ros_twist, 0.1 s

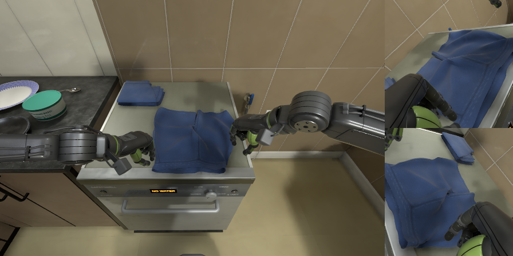R 424 -143 116, -3 4 -100, 80 60 0, 17, tips 15 23 124, 15 67 126, 6 43 74, -10 40 66, -22 39 60. L 408 134 71, 5 -17 -98, -84 53 -13, 0, tips 15 -34 124, 17 -52 126, 6 -44 74, -10 -40 66, -22 -39 59. Base. Head 0 46. Camera 103 0 529, 69 0 -72, 0 -100 0

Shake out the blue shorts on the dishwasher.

right_twist: {linear: {x: -0.018, y: 0.066, z: -0.045}, angular: {x: -0.05, y: -0.02, z: 0.44}}
right_gripper: {position: 0.011}
right_thumb: {thumb_x: 0.000, thumb_y: 0.012, thumb_z: 0.000}
right_index: {index_x: 0.000, index_y: -0.015, index_z: 0.000}
right_middle: {middle_x: 0.000, middle_y: 0.000, middle_z: 0.000}
right_ring: {ring_x: 0.000, ring_y: 0.000, ring_z: 0.000}
right_little: {little_x: 0.000, little_y: 0.000, little_z: 0.000}
left_twist: {linear: {x: 0.012, y: -0.015, z: 0.006}, angular: {x: 0.11, y: 0.09, z: -0.34}}
left_gripper: {position: 0.000}
left_thumb: {thumb_x: 0.000, thumb_y: -0.017, thumb_z: 0.000}
left_index: {index_x: 0.000, index_y: 0.000, index_z: 0.000}
left_middle: {middle_x: 0.000, middle_y: 0.000, middle_z: 0.000}
left_ring: {ring_x: 0.000, ring_y: 0.000, ring_z: 0.000}
left_little: {little_x: 0.000, little_y: 0.000, little_z: 0.000}
cmd_vel: {linear: {x: 0.000, y: 0.000}, angular: {z: 0.00}}
head: {pan: 0.00, tilt: 0.00}
